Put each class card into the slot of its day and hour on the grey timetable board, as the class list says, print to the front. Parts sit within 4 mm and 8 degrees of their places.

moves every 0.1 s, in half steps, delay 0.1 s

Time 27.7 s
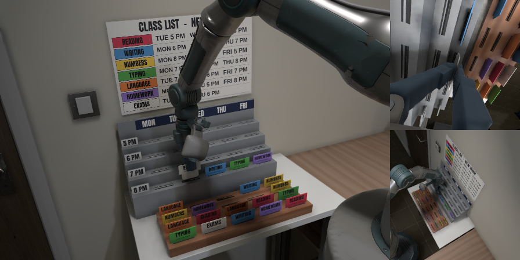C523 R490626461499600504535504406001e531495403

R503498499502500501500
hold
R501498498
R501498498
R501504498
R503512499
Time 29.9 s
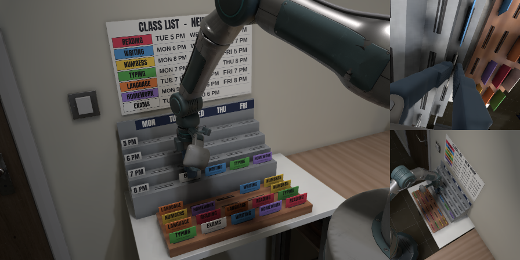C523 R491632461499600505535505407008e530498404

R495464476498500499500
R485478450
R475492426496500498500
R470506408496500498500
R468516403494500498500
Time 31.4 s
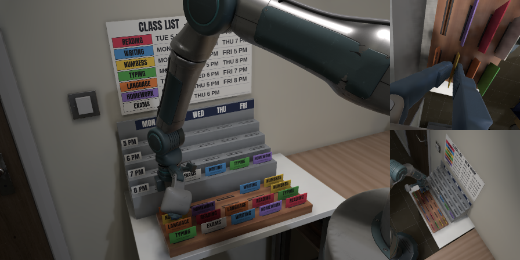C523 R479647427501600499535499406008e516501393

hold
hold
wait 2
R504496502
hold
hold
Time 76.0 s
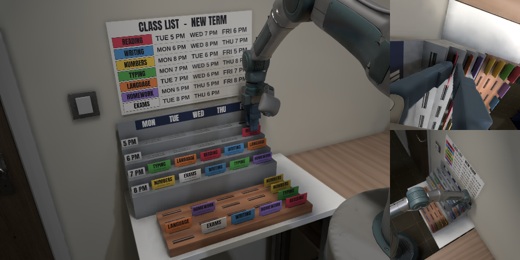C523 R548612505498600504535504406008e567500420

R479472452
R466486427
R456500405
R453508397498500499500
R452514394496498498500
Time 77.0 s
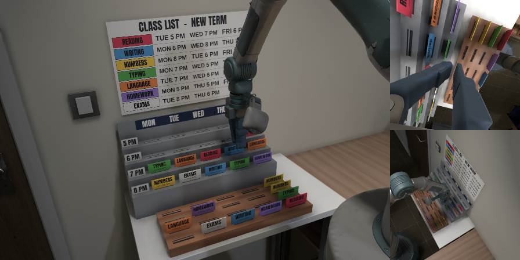C523 R531612465500600503535503406008e555477403

R455532398
R454534399
R456536400498500499500
R455538402
R457542403496500500500
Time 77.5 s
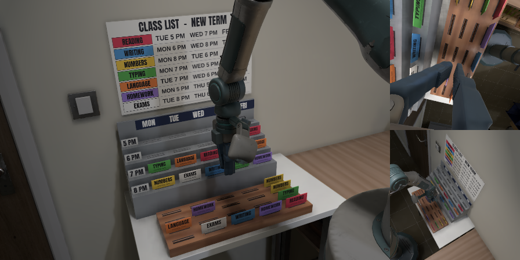C523 R519621440501600502535501406008e545475396

R458548406
R464556417
R470564428
R479566452
R491562476497500501500
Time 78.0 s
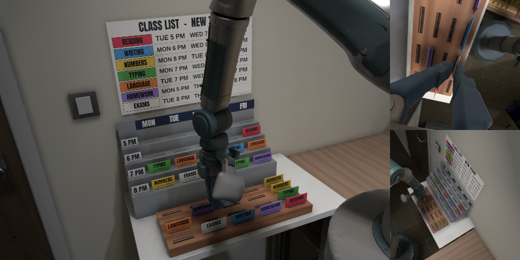C523 R509635418501600500535500406008e531481392

R499550497
R502536505
R500522504
hold
hold
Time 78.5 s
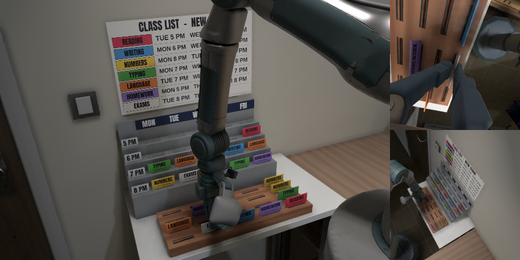C523 R507647416501600499535498406008e526491396

R503496499
hold
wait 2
R504498502
hold
hold
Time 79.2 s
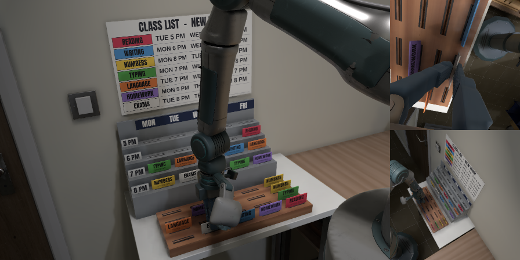C523 R507647416501600499535499406008e526491396

hold
R503498499500498500492
hold
hold
hold
hold
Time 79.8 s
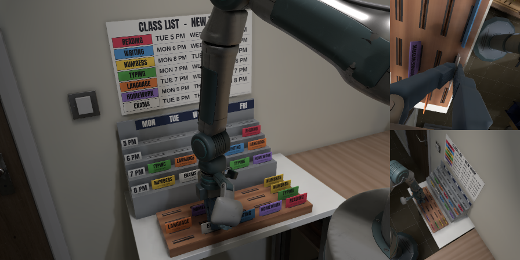C523 R508647416501600499536499407002e526491396

hold
R501494498
R501478498
R503458499
R504438502
R507424509
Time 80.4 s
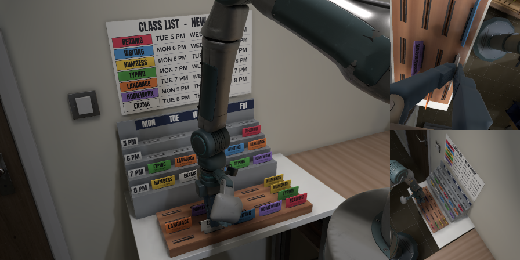C523 R507644416501600499536499407001e527488395

R510416533
R518418554503502499500
R524426576
R526436585502500501500
R527444593502500501500
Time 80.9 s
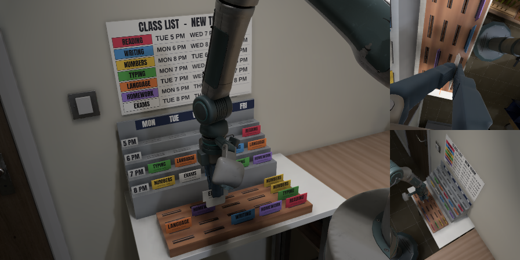C523 R510624426501600500535500406001e537475391

R528450595
R529456598504500500500
R529462600
R529468600504500500500
R528470602
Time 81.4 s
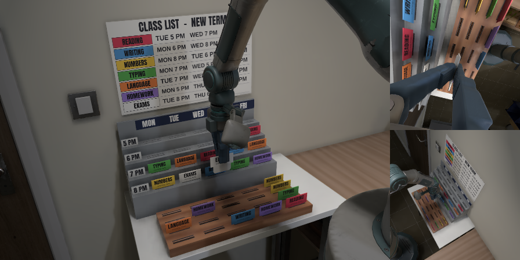C523 R517612451500600501535501406001e547474397

R527474603504500502500
R527476603504500502500
R527482603
R523486602504500500500
R518494593
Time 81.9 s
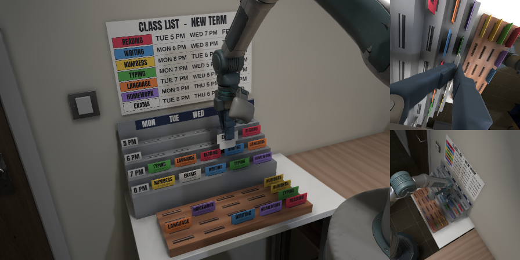C523 R524606478499600502535503407001e553483407

R512500577504500500500
R509504554
R504504532
R501502513502500501500
hold
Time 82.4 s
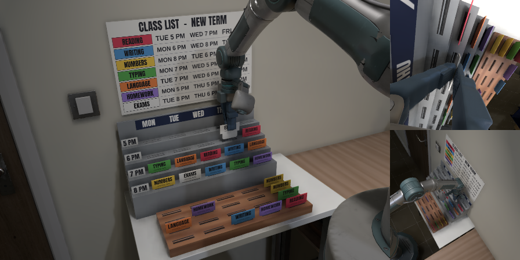C523 R527607496499600504535504407001e555495415

R499498497
hold
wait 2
R498498495
hold
hold
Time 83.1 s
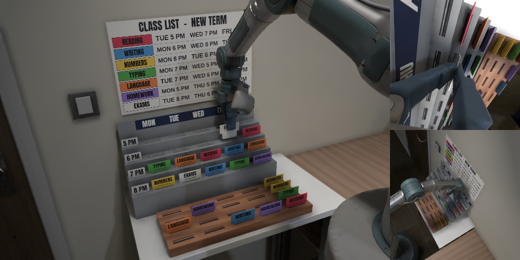C523 R527607497499600504535504407001e555496415

hold
R499504497
R499512497
R499516497
R499516497
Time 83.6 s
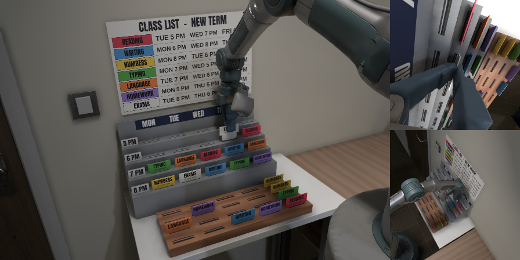C523 R527609497499600504535504407001e555496416

R499518497
R499522497
R501516498
hold
hold
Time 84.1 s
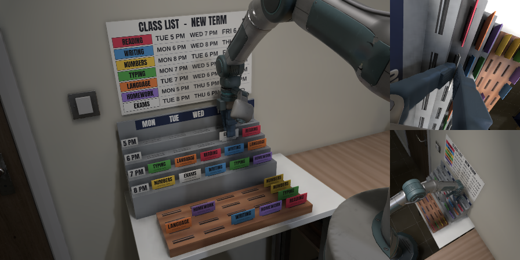C523 R526614497499600504535505406001e554499417

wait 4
R502496496
hold
hold
R502496496500500500510
R502496496500500500503
R502494494
R499496502
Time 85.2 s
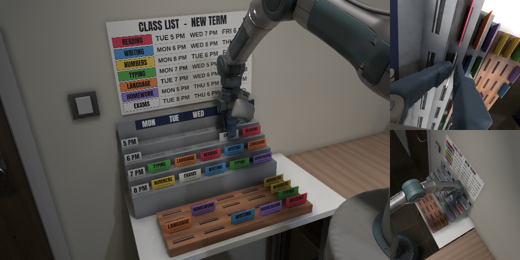C523 R527614495499600504535504406011e555499417

R499490502
R500470496
R494456489
R488460473
R475476452
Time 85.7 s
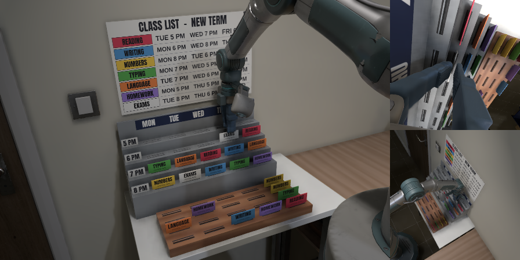C523 R526608496498600504535505406008e555496415

R458494425
R447508405498500499500
R442516397
R444520397496500498500
R444526397
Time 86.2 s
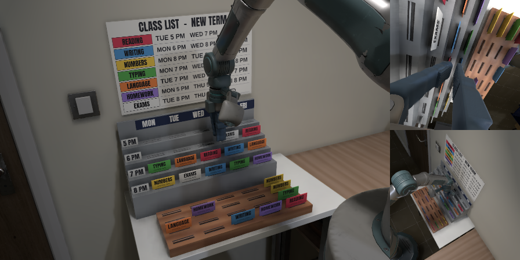C523 R515609475499600504535504406008e549485407

R446530398
R446532398496498498500
R447532401
R447536401496500500500
R447538401
